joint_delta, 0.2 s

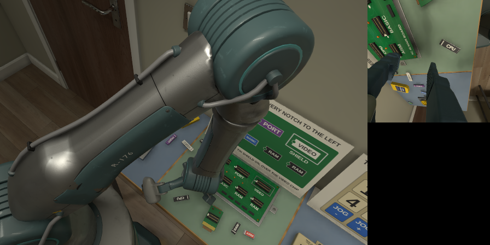R joints 34 47 139 -60 -23 -30, 366 -120 70, 27 24 -93, -81 58 -8, 60. Torso joints 266. Camera 62 -248 868, 49 27 -83, 56 -82 7

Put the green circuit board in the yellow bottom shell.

R574508506504464563500
